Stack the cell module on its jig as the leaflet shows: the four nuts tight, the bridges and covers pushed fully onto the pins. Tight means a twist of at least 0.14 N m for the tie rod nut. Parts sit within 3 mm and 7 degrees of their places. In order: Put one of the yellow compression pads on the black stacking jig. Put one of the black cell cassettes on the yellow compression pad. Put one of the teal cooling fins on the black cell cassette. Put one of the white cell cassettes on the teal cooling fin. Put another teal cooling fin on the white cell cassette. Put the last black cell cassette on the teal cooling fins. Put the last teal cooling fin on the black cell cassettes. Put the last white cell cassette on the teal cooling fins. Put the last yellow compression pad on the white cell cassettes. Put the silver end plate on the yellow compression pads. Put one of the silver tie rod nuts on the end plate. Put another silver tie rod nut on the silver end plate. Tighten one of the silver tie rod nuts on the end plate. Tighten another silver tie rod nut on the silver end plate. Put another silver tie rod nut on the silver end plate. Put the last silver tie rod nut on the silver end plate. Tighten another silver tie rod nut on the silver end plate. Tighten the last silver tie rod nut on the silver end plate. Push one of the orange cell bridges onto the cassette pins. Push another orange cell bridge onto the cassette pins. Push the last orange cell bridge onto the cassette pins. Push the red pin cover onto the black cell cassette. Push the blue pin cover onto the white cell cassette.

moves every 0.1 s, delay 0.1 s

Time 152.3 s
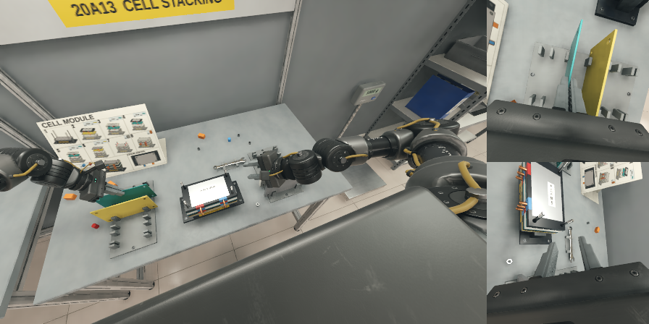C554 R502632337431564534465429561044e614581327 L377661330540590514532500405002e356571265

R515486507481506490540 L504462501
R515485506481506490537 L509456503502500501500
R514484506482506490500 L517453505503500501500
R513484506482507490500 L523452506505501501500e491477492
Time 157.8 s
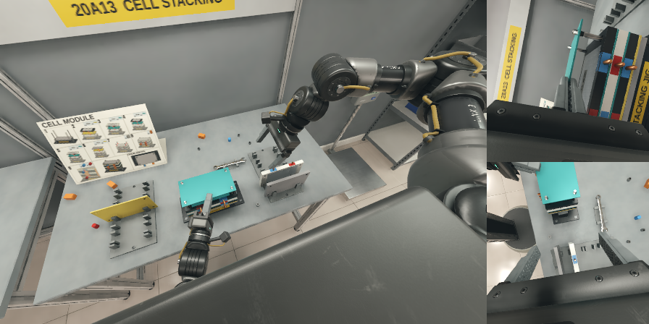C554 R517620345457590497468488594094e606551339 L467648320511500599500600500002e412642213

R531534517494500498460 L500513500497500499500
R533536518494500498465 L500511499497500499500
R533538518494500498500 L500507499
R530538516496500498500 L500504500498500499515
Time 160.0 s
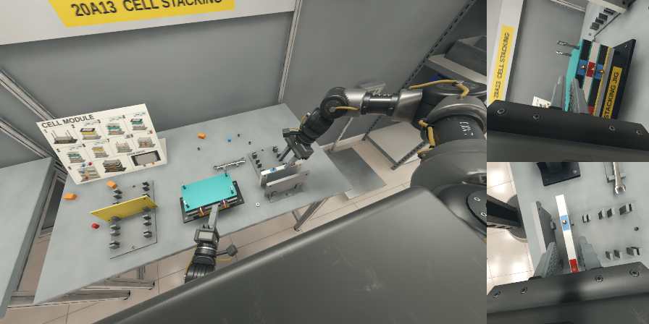C554 R540651357460591486467500595038e613563333 L472653311511506599502600493009e415643205

R499521500500500499488 L462484485491504497500e450484491
R499523499 L457482489488505497500e442478496
R499520500500501500500 L457482496485505496500
R501515499 L459482504482505496500
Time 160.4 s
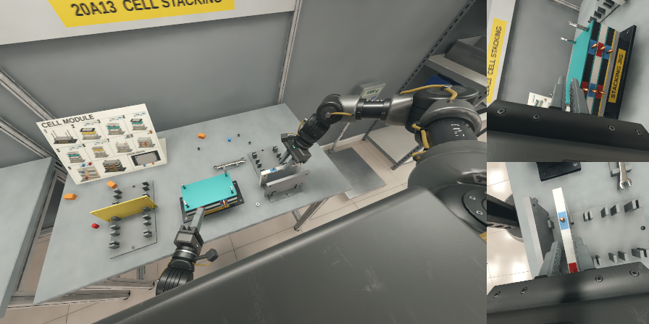C554 R540658357461591486467500594026e611567334 L459647306516517597505598482009e398637202

R501509500500500500474 L462483507481506496500
R500504500 L465483509481506496500
L465484509481505496500
L467485508482504496500
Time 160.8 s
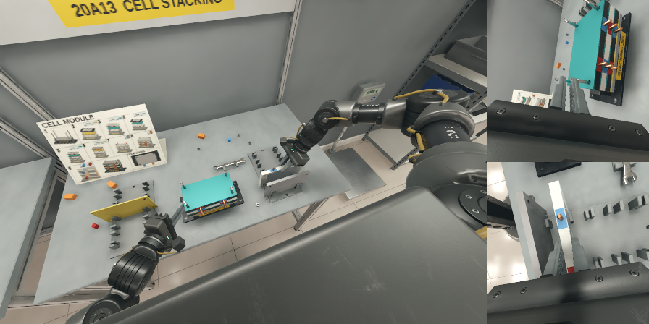C554 R540662357460591486468500595016e610569334 L444640308525539589508590458009e372623211

L468486508483504496500e443420540
L472490505485503497500e461433529
L483495502490502499500e480462516
L494500500e493484508
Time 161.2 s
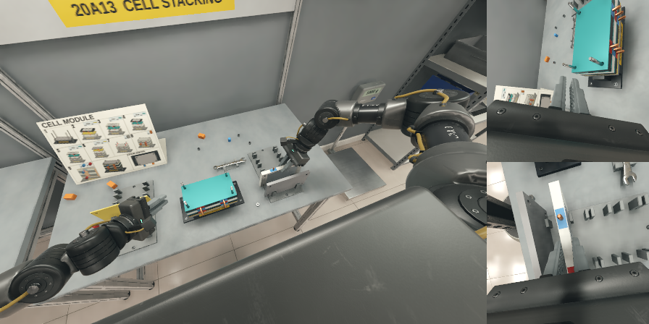C554 R540662357460591486468500595016e611569334 L432634312531556577509579439009e351595226

Le498496504
hold
hold
hold
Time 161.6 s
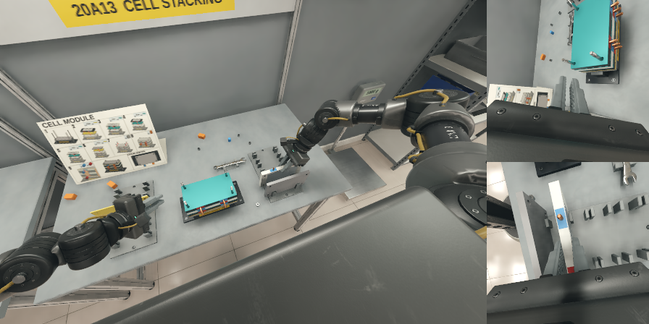C554 R540662357460591486468500595016e611569334 L430634312531559575509576436009e349591228

L500500500
R500500500 L497497501497500499540
R500495500 L488492502490501497540
R500487500 L480487502484500496540
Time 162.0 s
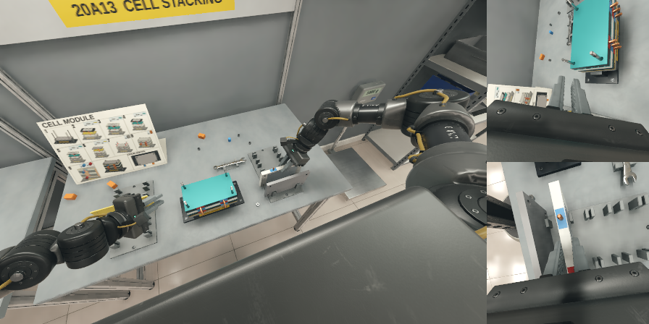C554 R540662357460591486468500595016e611569334 L430634312532560573509575434020e349590229

R499474500500500500500 L478485500480497495540
R496462499 L482485497479495495540
R492453497501500501500 L485485495479494496540
R486450495503500502500 L485484494479494496540
